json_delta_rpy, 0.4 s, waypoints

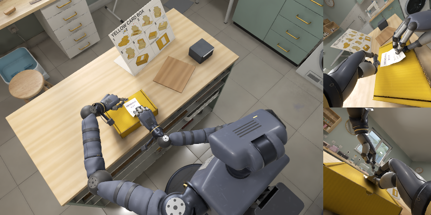R 565 51 966, 85 -4 -53, 53 -2 85, 0, tips 15 40 124, 21 51 126, 3 52 125, -12 51 121, -27 49 110. L 651 103 971, 6 -21 -98, -26 94 -22, 0, tips 32 -78 95, 28 -106 124, 5 -40 64, -10 -38 59, -22 -37 55. Base. Camera 100 260 2025, 34 -28 -90, -66 -75 -1

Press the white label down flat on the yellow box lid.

{"right": {"position": {"x": -0.1, "y": 0.2, "z": 0.1}, "thumb": {"thumb_x": 2.2, "thumb_y": 8.4, "thumb_z": -3.1}, "index": {"index_x": -0.8, "index_y": -7.7, "index_z": -3.0}, "middle": {"middle_x": 0.1, "middle_y": -1.1, "middle_z": -0.3}, "ring": {"ring_x": 0.0, "ring_y": 0.1, "ring_z": 0.0}, "little": {"little_x": 0.1, "little_y": -0.1, "little_z": 0.0}}, "left": {"position": {"x": -5.6, "y": -1.3, "z": -26.2}, "rotation": {"roll": 0.0, "pitch": 0.0, "yaw": 0.5}, "thumb": {"thumb_x": -0.1, "thumb_y": -0.1, "thumb_z": -0.2}, "index": {"index_x": 0.0, "index_y": -4.0, "index_z": -2.8}, "middle": {"middle_x": 0.0, "middle_y": 0.9, "middle_z": -0.2}, "ring": {"ring_x": -0.1, "ring_y": -0.1, "ring_z": 0.0}, "little": {"little_x": 0.6, "little_y": -0.7, "little_z": 0.3}}, "base": {"forward": 0.1, "left": 0.0, "turn_left": 0.0}}
